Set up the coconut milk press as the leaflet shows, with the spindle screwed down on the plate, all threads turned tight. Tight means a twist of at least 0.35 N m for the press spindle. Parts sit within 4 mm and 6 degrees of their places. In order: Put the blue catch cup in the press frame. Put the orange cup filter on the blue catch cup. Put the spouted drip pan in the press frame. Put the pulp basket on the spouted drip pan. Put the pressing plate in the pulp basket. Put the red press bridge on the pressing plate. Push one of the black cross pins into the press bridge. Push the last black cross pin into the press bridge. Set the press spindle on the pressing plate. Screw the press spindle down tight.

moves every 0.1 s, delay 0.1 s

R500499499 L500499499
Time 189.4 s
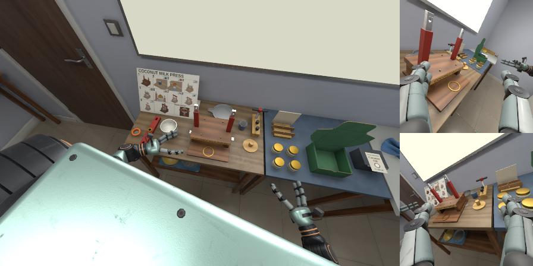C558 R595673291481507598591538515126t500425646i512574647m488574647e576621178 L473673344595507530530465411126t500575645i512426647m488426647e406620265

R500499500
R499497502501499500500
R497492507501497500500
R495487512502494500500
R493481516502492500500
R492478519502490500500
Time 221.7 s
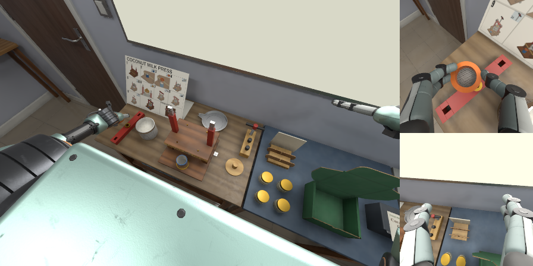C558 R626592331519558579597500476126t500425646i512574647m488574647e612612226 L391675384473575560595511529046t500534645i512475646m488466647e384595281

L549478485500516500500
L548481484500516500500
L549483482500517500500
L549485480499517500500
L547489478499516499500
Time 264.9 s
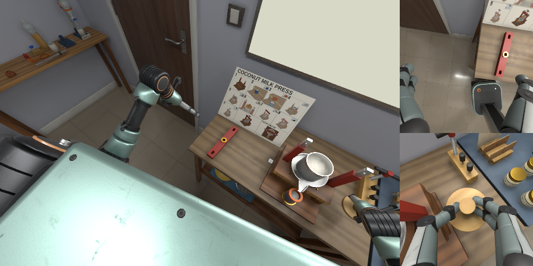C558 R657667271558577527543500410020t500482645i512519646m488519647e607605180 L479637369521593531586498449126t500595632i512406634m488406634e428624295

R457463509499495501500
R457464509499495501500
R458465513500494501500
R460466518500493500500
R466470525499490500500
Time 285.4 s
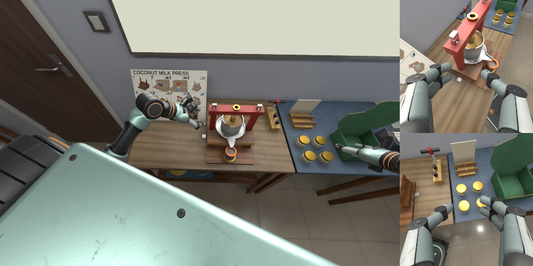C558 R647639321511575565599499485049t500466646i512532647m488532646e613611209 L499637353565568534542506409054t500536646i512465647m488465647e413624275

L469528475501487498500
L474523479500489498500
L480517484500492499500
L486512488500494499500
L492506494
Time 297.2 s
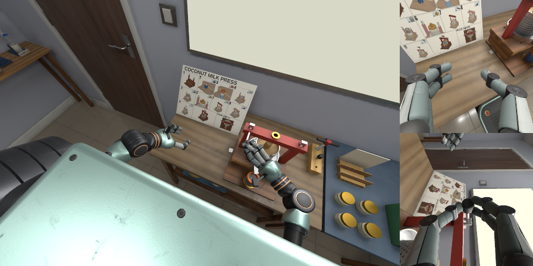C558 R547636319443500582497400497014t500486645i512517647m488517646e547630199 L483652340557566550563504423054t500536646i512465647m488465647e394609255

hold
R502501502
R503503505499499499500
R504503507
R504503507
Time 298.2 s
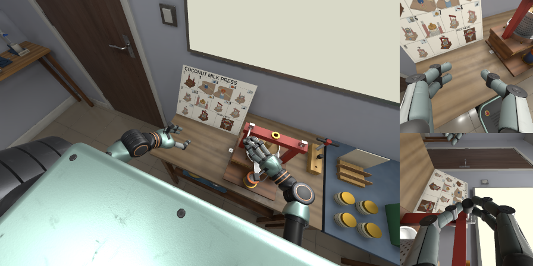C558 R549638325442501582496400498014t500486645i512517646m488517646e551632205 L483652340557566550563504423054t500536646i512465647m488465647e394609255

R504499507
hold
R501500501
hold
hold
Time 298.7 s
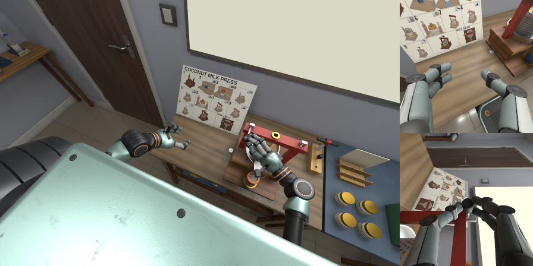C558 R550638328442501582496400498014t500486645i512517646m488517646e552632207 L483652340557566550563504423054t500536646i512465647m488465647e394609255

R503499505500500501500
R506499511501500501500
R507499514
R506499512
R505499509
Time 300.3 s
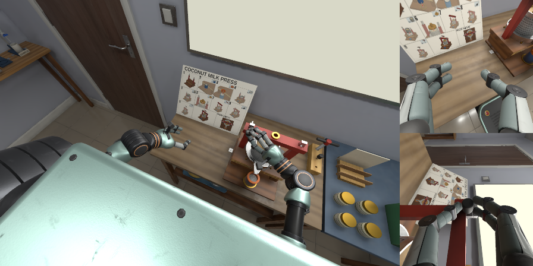C558 R553638334442501582496400498019t500484646i512520647m488520646e555633214 L483652340557566550563504423054t500536646i512465647m488465647e394609255

R500499498t500485500i500512500m500513501
R498499493t500479499i500512500m500513500
R495499487500500501500t500484499i500508500m500508500
R493499479499501502500t500494500
R493499473498503504500t500501500
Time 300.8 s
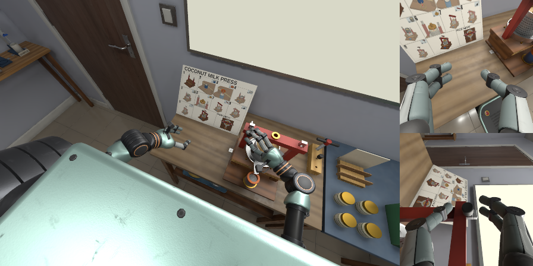C558 R552638331442501582496400498050t500464645i512532647m488532646e554633212 L483652340557566550563504423054t500536646i512465647m488465647e394609255

R499499474495505507500
R505500479493507509500
R511501483491509511500
R514503484491509513500
R518505484490510514500
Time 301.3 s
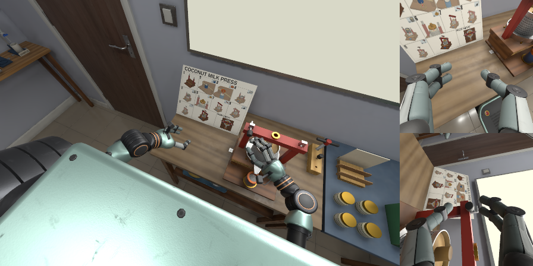C558 R554638321452503588511401510049t500466645i512532647m488532646e550631198 L483652340557566550563504423054t500536646i512465647m488465647e394609255

R520507485490510514500
R523508486491510513500
R526510486491510513500
R529512486490510513500
R531514487491510513500
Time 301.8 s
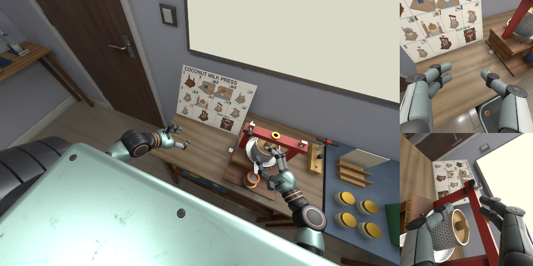C558 R566643313467509594537410522049t500466645i512532647m488532646e556627186 L483652340557566550563504423054t500536646i512465647m488465647e394609255

R534516488491510514500
R537519488491510514500
R540520488491510514500
R542520490491510513500
R544520493491511514500
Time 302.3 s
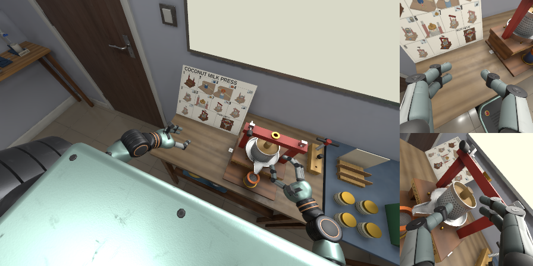C558 R585652308479519596562427527049t500466645i512532647m488532646e571623179 L483652340557566550563504423054t500536646i512465647m488465647e394609255

R543518496492511514500
R543516499493511514500
R542513502494511514500
R543512504494512514500
R543511506494512514500
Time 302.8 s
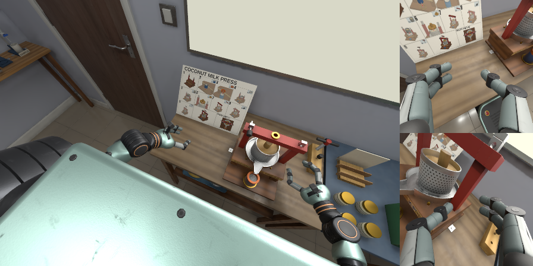C558 R607661307492528596583449522049t500466645i512532647m488532646e585619180 L483652340557566550563504423054t500536646i512465647m488465647e394609255

R542510508494512514500
R542509510495512514500
R541508511495512514500
R541507512495512514500
R541506513495512514500
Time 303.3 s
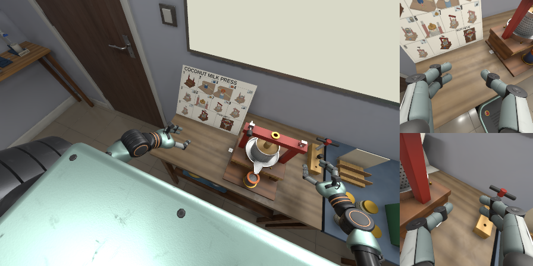C558 R629666312503536593596473507049t500466645i512532647m488532646e594620189 L483652340557566550563504423054t500536646i512465647m488465647e393609255

R542505514496512514500
R539504515496512513500
R536504515496511512500
R529509515497509510500
R521513514498507507500
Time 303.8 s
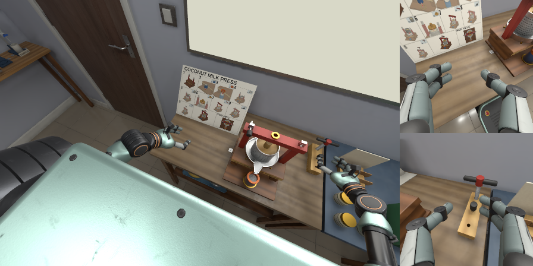C558 R651670321512545588599497488049t500466645i512532647m488532646e601621206 L483652340557566550563504423054t500536646i512465647m488465647e393609255

R511515512
R504512508
R500507503499500500500
hold
R499500499
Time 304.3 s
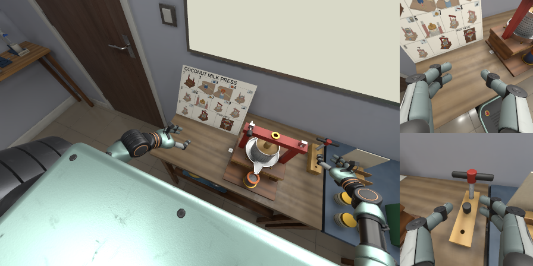C558 R654676325513547587599500485049t500466645i512532647m488532646e600622214 L483652340557566550563504423054t500536646i512465647m488465647e393609255

hold
R500501501t500504500i500495499m500496500
R501510505i500495499m500495500
R502520510500501500500t500504500i500495500
R501522512t500504500i500496500m500496500
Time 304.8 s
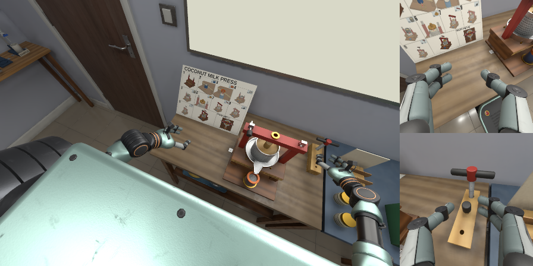C558 R655680327514547587599500484041t500470645i512527646m488528646e599622220 L483652340557566550563504423054t500536646i512465647m488465647e393609255

R500517510t500504500i500496500m500496500
R500509504t500504500i500496500m500496500
R500503500t500504500i500496500m500496500
Rt500504500i500496500m500496500
Rt500504500i500496500m500496500
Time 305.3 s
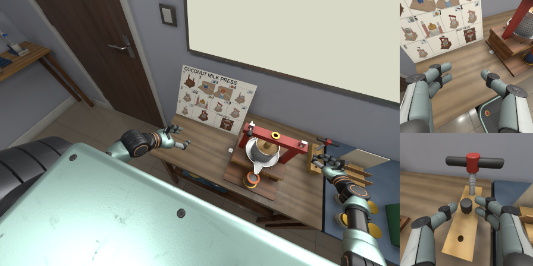C558 R655685329514547587599500484031t500475645i512522646m488523646e599622226 L483652340557566550563504423054t500536646i512465647m488465647e393609255

Rt500504500i500496500m500496500
Rt500504500i500496500m500496500
Rt500504500i500496500m500496500
Rt500504500i500496500m500496500
Rt500504500i500496500m500496500
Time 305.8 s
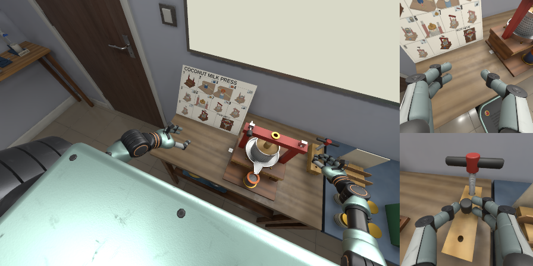C558 R655685330514547587599500484019t500481645i512517646m488518646e599622226 L483652340557566550563504423054t500536646i512465647m488465647e393609255

Rt500499500i500496500m500501500
R499498499t500509497i500494498m500494498
R500494499t500519492i500487495m500486495
R500489499t500526487i500482492m500480492
R500481499i500482492
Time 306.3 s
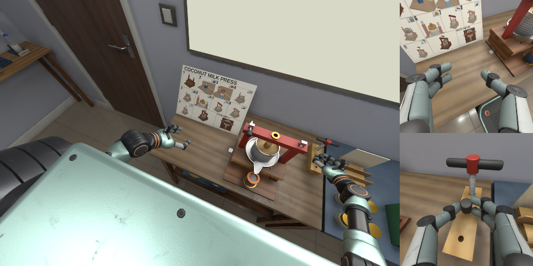C558 R655683329514547587599500484014t500484645i512515646m488516646e599622224 L483652340557566550563504423054t500536646i512465647m488465647e393609255

R499475499t500524488i500480491m500479491
R499471499
R499471499
R500477500
R500484500
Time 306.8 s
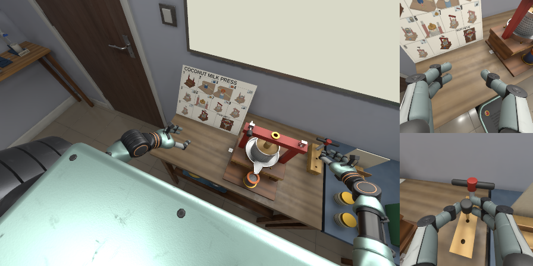C558 R655672330514547587599500484014t500484644i512514646m488516646e600622218 L483652340557566550563504423054t500536646i512465647m488465647e393609255

R500492500
R499496499
hold
hold
R497497498501498497500
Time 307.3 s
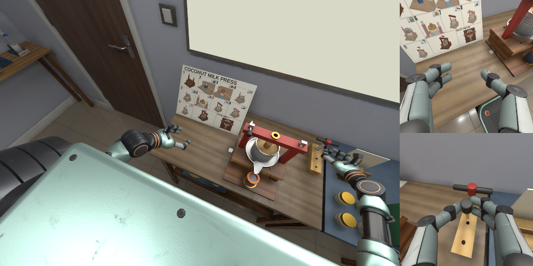C558 R655669329514547587599500484014t500484644i512514646m488516646e601621216 L483652340557566550563504423054t500536646i512465647m488465647e393609255

R494496496502496495500
R490494493503493492500
R487492491504491490500
R483490489504489487500
R480489488505488486500
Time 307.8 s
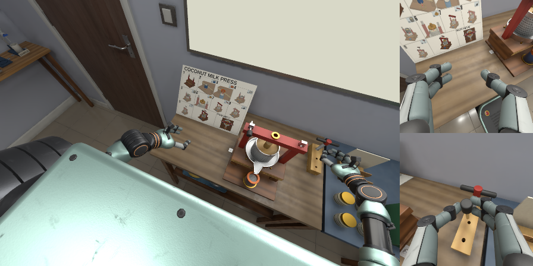C558 R651667327510542590599488494014t500484644i512514646m488516646e601621212 L483652340557566550563504423054t500536646i512465647m488465647e393609255

R477489486505488485500
R476489486506488486500
R474488485506487485500
R472487485506487485500
R469487484507487486500
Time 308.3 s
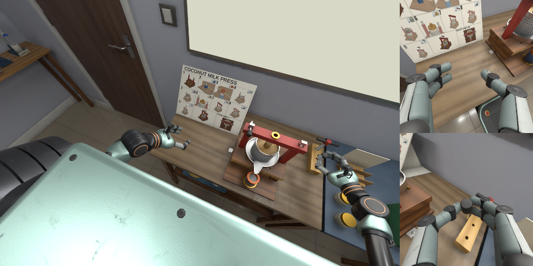C558 R638661320500532595592462513014t500484644i512514646m488516646e599620200 L483652340557566550563504423054t500536646i512465647m488465647e393609255

R466487483507487486500
R461486481508488486500
R458485480508488486500
R460485480509488486500
R462485481510488485500
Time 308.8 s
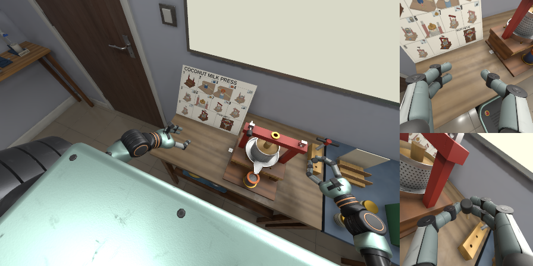C558 R619654311486521597575439525014t500484644i512514646m488516646e597617187 L483652340557566550563504423054t500536646i512465647m488465647e393609255

R468485483510489485500
R472485485509489486500
R475485486510489486500
R477485487510490486500
R480485488510490485500
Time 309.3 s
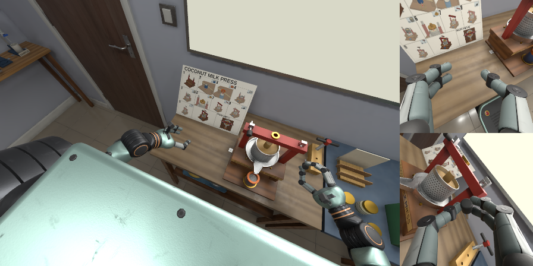C558 R602646302470509595550417524014t500484644i512514646m488516646e596611177 L483652340557566550563504423054t500536646i512465647m488465647e393609255

R482485489510490485500
R483485490511490485500
R485485490510490486500
R486484490510490486500
R488485491510491486500t500523489i500480490
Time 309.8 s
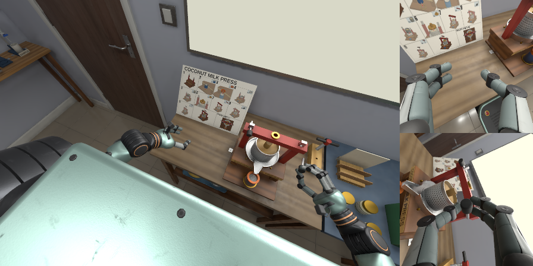C558 R595639297456503590525404515014t500484644i512514646m488516646e599608174 L483652340557566550563504423054t500536646i512465647m488465647e394609255

R489486493510491486500
R491488496510491487500
R496494504507493490500
R501500511505496493500
R504503514503498496500
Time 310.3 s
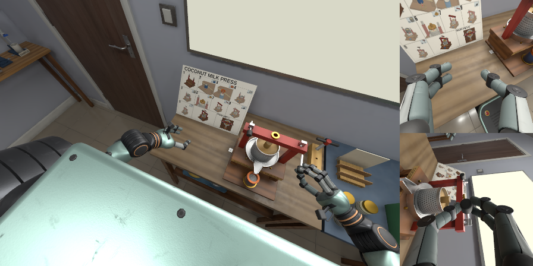C558 R590634297444500583502400501014t500484644i512514646m488516646e602607177 L483652340557566550563504423054t500536646i512465647m488465647e393609256

R505505513
R503503508
hold
hold
R500499499
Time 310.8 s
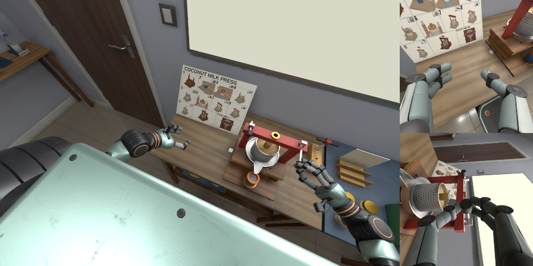C558 R592635301443500582500400500014t500484644i512514646m488516646e600612181 L483652340557566550563504423054t500536646i512465647m488465647e393609255

R500500500
R502502504
R504504508499501500500
R504504509
R504503508
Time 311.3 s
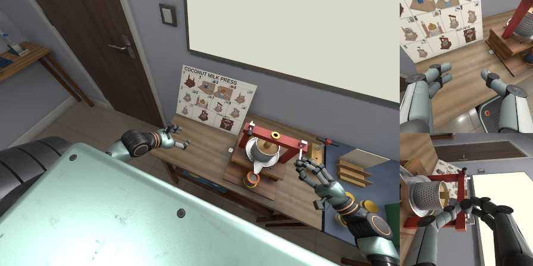C558 R593637303444500583501400501014t500484644i512514646m488516646e599614183 L483652340557566550563504423054t500536646i512465647m488465647e393609255

R504501508
R503500507
R503500507
R503499507
R502499505
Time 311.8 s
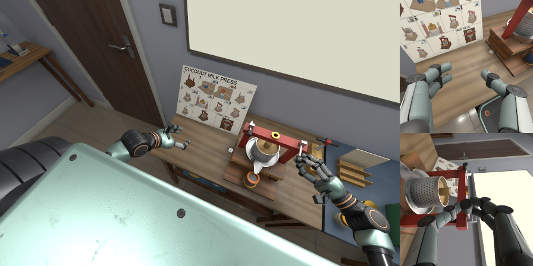C558 R595637307444500583500400501014t500484644i512514646m488516646e598616187 L483652340557566550563504423054t500536646i512465647m488465647e394609255

hold
hold
hold
R503500506
R505500512500501500500
R506499514
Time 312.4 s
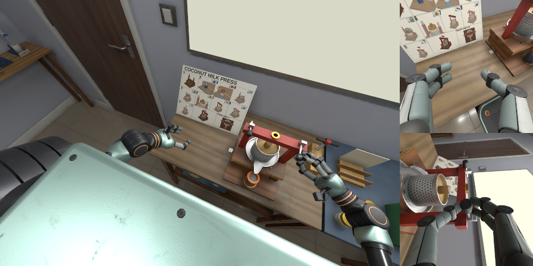C558 R596637310444500583500400501014t500484644i512514646m488516646e598618190 L483652340557566550563504423054t500536646i512465647m488465647e394609256

R505500512
R504500509
R503500507
R502500503
R501500501
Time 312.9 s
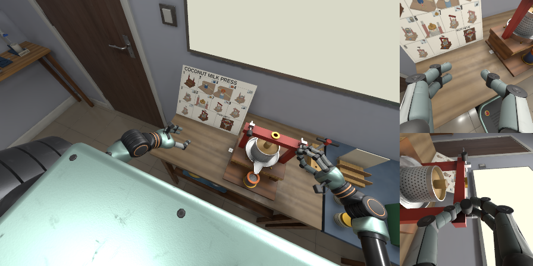C558 R598637315445500583501400501014t500484644i512514646m488516646e597620196 L483652340557566550563504423054t500536646i512465647m488465647e394609256

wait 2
R500500500500499500500t500512495i500490496m500489496
R500500499t500500499i500499500m500499500
R500500499500500500500t500498500i500501500m500501500
Rt500497500i500502500m500502500
Rt500497500i500503499m500503499
